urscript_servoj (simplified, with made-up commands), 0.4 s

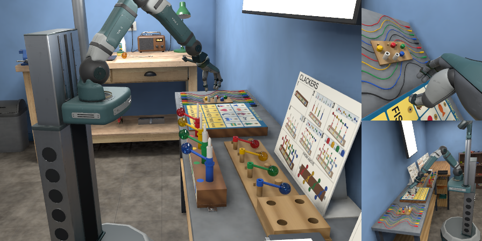R joints -45 30 106 7 1, 465 429 122, 0 1 -100, 71 70 1, 40, tips 15 19 125, 24 74 125, 6 74 125. Torso joints 618. Base. Camera 657 -1297 541, -19 93 -32, 98 19 -2
servoj([-0.7879, 0.5184, 1.8543, 0.1147, 0.0154])
rq_move(149)
set_thumb([0.015, 0.019, 0.125])
set_index([0.024, 0.074, 0.125])
set_middle([0.006, 0.074, 0.125])
set_torso([0.618])
set_base([0.000, 0.000, 0.0000])

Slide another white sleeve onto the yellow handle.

servoj([-0.9170, 0.7229, 1.6063, 0.1585, 0.0112])
rq_move(148)
set_middle([0.006, 0.075, 0.125])
set_base([0.000, 0.000, 0.0002])
